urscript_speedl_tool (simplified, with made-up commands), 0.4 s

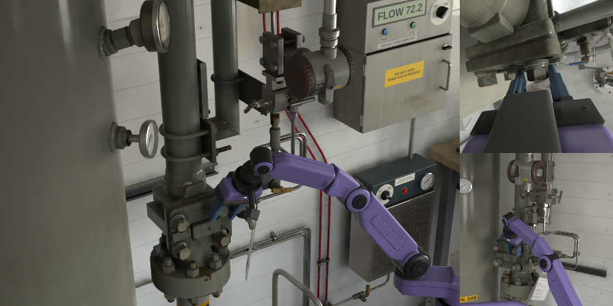R -49 974 1580, -44 83 33, 83 25 49, 43. Camera 2285, -1 46 89, 100 3 0

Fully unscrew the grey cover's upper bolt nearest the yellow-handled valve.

speedl(in_tool([0.004, -0.003, 0.001, 0.63, 0.08, 0.38]), a=5)
rq_move(139)
